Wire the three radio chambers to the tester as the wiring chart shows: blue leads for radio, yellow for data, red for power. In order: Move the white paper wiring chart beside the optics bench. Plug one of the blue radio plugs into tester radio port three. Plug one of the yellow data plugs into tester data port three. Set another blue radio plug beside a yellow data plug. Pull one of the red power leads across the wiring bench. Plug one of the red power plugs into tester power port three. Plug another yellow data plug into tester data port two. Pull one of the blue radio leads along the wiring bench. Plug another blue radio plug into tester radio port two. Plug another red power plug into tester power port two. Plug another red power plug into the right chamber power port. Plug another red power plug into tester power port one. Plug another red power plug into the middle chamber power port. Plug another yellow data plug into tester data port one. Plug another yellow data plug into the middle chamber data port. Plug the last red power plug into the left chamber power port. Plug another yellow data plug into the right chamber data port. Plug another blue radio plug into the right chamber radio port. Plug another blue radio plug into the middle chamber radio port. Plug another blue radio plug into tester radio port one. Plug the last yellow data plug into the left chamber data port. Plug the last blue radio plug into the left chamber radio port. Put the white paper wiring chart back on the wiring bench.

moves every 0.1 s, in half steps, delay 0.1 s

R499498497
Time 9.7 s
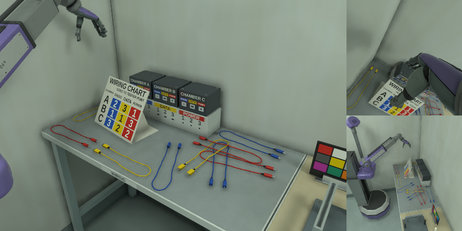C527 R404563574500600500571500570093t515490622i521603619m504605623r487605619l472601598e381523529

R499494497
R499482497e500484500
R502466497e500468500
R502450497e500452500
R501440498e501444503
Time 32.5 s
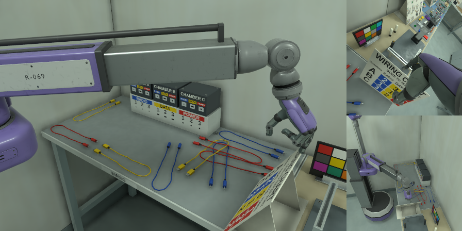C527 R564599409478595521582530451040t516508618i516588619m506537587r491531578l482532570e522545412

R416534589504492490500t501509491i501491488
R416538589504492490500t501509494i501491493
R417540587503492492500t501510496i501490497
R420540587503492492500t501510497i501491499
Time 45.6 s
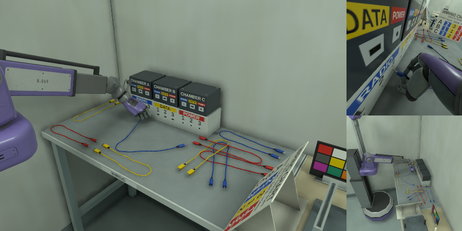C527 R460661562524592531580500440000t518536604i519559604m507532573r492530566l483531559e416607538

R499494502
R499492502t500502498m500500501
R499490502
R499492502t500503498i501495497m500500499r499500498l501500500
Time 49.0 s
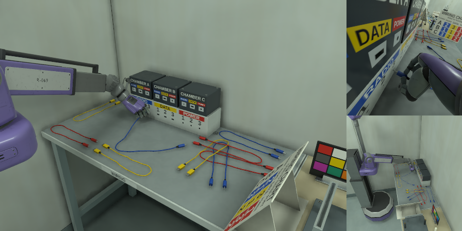C527 R459659563524592531580500440000t519536604i519559604m507532573r492529566l483531558e416606539

R504502498
R504502498
hold
hold
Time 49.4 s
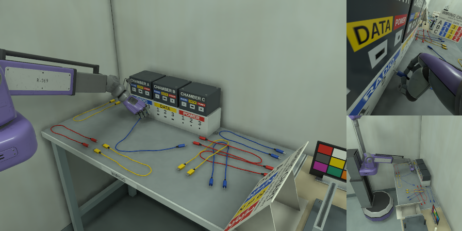C527 R460660563524592532580500440000t518536604i519559604m507532573r492529566l483531558e416606539

R502496501
R501496503
hold
hold
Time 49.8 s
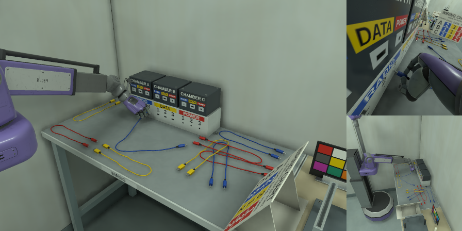C527 R460660563524592532580500440000t518536604i519559604m507532573r492529566l483531558e416606539

hold
R502498501t500504498i501494497m500501501
R503498502t500505497i501493496m500501499r499500498
R503498502t501506496i502492495m500500498l501500500
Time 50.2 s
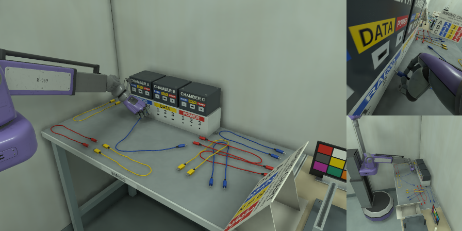C527 R460660564524592532580500440000t517536604i519558604m507533573r492529566l483531558e416606540

R505498503t501508495i502491494l501500499
Rt502509494i502490494
Rt502511493i502489493m500500499r500500498
Rt503512492i503488493
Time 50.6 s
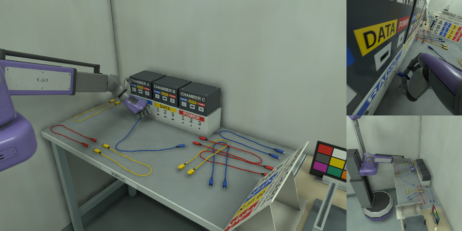C527 R461660564524592532580500440000t517537604i519557603m507532571r492529564l483531557e416606540

Rt503514491i503487492
hold
hold
R502494501501500498500
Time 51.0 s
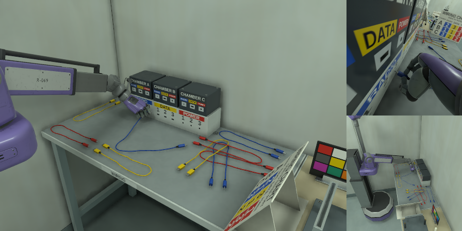C527 R461660564524592532580500440000t517537604i519557603m507532570r492529564l483531557e416606540

R503490502504500498500
R504490505508500495500
R507494507509502494500
R510498511513502491500
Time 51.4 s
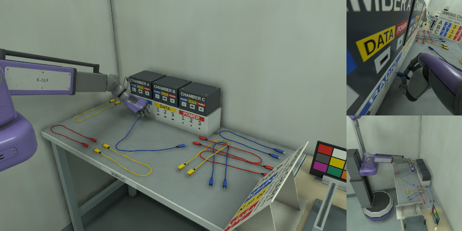C527 R461659565526590535580500440000t517537604i519557603m507532570r492529564l483531557e416606539

R510500514513502491500
R512500515510500492500
R512500515
R511498512
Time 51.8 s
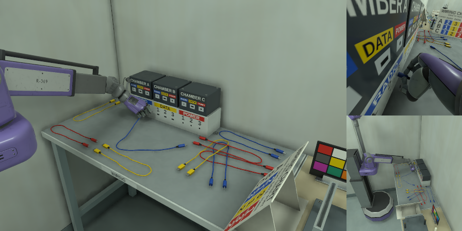C527 R462658567531586540580499439000t516537604i519557603m507532570r492529564l483531557e415608539

hold
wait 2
R502500504t503508496i502493497r500500499l501500500
R500500500t501500500i500500499r500500499l501500500
R501498498t500499500i500501500r499500500l500500501
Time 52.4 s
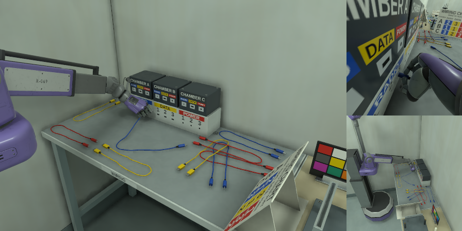C527 R463658567531586540580499439000t516537604i520558603m507532570r492529564l483531557e415608539

R499498497r499500500l500500501
R500494496t500498500i500501500r500501500
R497488493t500498500r501500500l501500500
R491474487t500495500i499505501m500500501
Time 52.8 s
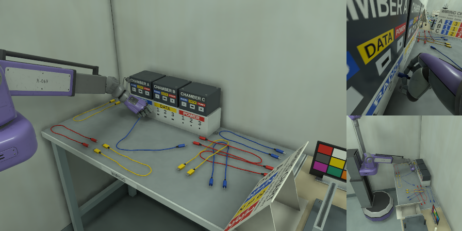C527 R462658566531586540580499440000t516535604i519560603m507532570r492529565l482531557e415607538

R486460482t501494501i499506502m500501508r499500503l500501504
R476456478500492500500m500502509l500500505
R462458478499482502500t501498500m499502509r499501509l500501510
R430464480499470502500t501500499m499503508l500501506
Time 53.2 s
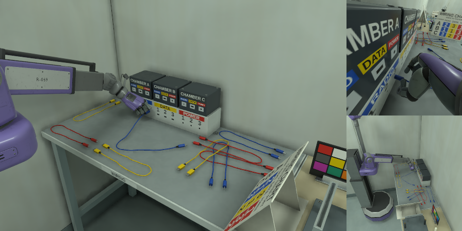C527 R459651564530586541582499442005t517529605i518565605m507534578r492529568l482531561e411600533

R405472483499464502500m500501503r500502506l500501503
R385482484499460502500m500501503r500501503l500501502
R381492487498460503500m500501503r500501503l500501505
R382500489498462503500
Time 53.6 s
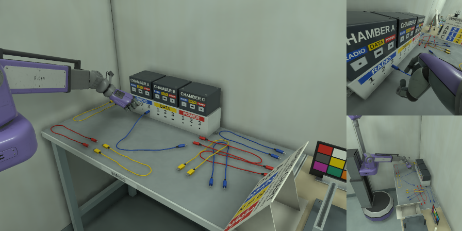C527 R440647561519587546593500463006t517530604i518566605m507535584r492531576l482532567e396595521

R387504493498466503500m500501502l500501502
R403506493499470502500l500500501
R429504496501478503500
R460502496501488503500
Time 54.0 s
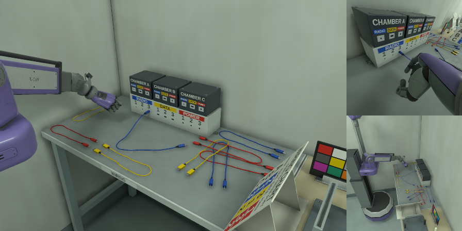C527 R419647560508588547599500484007t517530604i518566605m507536586r492531578l482532570e383595514

R484500499
R498500499499498502500
hold
hold
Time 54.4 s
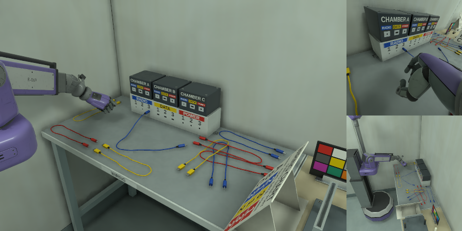C527 R415648560505588547599501487007t517530604i518566605m507537586r492531578l482532570e382595513

hold
B501498500
B502492500
B503482500
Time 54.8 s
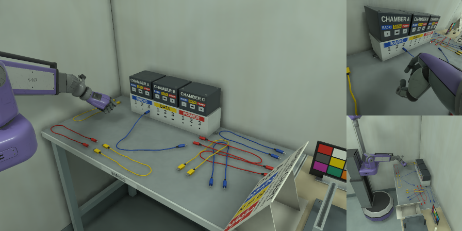C527 R416648560505588547599501488007t517530604i518566605m507537586r492531578l482532570e383595513

B505472500
B507463500
B508456500
B509448500
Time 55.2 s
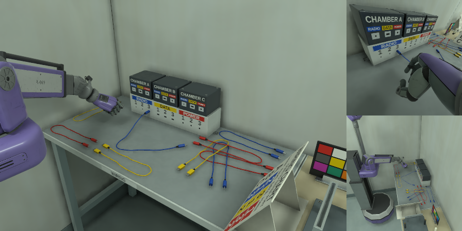C527 R429648551505588547599501488007t517530604i518566605m507537586r492531578l482532570e396595504

B510442500
R501498498 B512437500
B512433500
B513431500
